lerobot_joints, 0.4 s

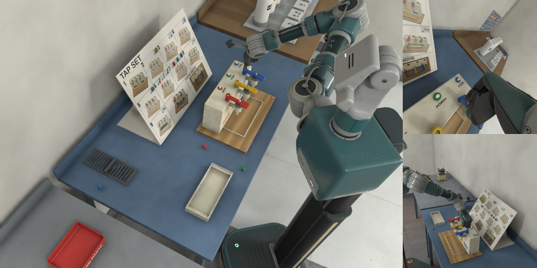R joints 67 139 -103 122 49 -65 113, 56 -617 1018, 1 1 -100, -36 -93 -1, 0, tips 21 44 81, 17 48 124, 6 44 74, -10 40 66, -22 38 60. Torso joints 799. Base. Camera 562 429 2042, -19 -57 -80, -97 22 7
{"j1.pos": 66.9, "j2.pos": 138.8, "j3.pos": -103.3, "j4.pos": 121.8, "j5.pos": 49.1, "j6.pos": -64.9, "j7.pos": 113.0, "grip.pos": 0, "thumb_x.pos": 21.0, "thumb_y.pos": 44.3, "thumb_z.pos": 80.5, "index_x.pos": 17.2, "index_y.pos": 47.7, "index_z.pos": 124.4, "middle_x.pos": 5.9, "middle_y.pos": 43.6, "middle_z.pos": 74.1, "ring_x.pos": -10.2, "ring_y.pos": 39.7, "ring_z.pos": 66.5, "little_x.pos": -22.1, "little_y.pos": 38.5, "little_z.pos": 59.6, "t1.pos": 799.5, "forward.pos": 0.0, "left.pos": 0.0, "turn_left.pos": 0.0}

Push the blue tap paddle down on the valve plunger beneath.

{"j1.pos": 67.6, "j2.pos": 137.8, "j3.pos": -105.6, "j4.pos": 120.5, "j5.pos": 47.3, "j6.pos": -63.6, "j7.pos": 114.0, "grip.pos": 0, "thumb_x.pos": 21.7, "thumb_y.pos": 43.8, "thumb_z.pos": 81.2, "index_x.pos": 17.3, "index_y.pos": 46.1, "index_z.pos": 124.2, "middle_x.pos": 5.8, "middle_y.pos": 43.6, "middle_z.pos": 74.0, "ring_x.pos": -10.2, "ring_y.pos": 39.7, "ring_z.pos": 66.3, "little_x.pos": -22.0, "little_y.pos": 38.5, "little_z.pos": 59.5, "t1.pos": 799.5, "forward.pos": 0.0, "left.pos": 0.0, "turn_left.pos": 0.0}
